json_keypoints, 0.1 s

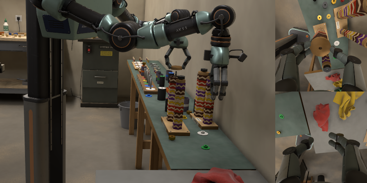R 676 -193 325, 0 0 -100, 40 -92 0, 40, tips 0 -29 145, 12 28 147, -12 28 147. L 382 375 296, 0 0 -100, 98 20 0, 47, tips 0 31 145, 12 -33 146, -12 -32 147. Base. Camera 866 -1318 594, -36 90 -24, 92 38 5
{"right": {"points": [675.5, -192.7, 445.3, 663.6, -165.2, 325.3, 687.5, -220.2, 325.3], "thumb": [0.0, -28.8, 145.5], "index": [11.5, 28.2, 146.7], "middle": [-11.5, 28.2, 146.8]}, "left": {"points": [382.1, 375.6, 416.3, 415.1, 381.9, 296.3, 349.6, 368.7, 296.3], "thumb": [0.0, 31.3, 144.7], "index": [11.5, -32.7, 146.5], "middle": [-11.5, -32.5, 146.8]}, "base": [0.0, 0.0, 0.000]}

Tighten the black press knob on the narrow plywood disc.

{"right": {"points": [675.5, -192.5, 445.4, 663.5, -164.8, 325.4, 687.5, -220.4, 325.4], "thumb": [0.0, -28.4, 145.6], "index": [11.5, 28.0, 147.0], "middle": [-11.5, 28.6, 146.2]}, "left": {"points": [381.8, 374.9, 412.0, 407.4, 379.7, 292.0, 356.6, 369.4, 291.9], "thumb": [0.0, 19.2, 141.7], "index": [11.5, -22.7, 144.5], "middle": [-11.5, -22.5, 144.8]}, "base": [0.0, 0.2, 0.000]}
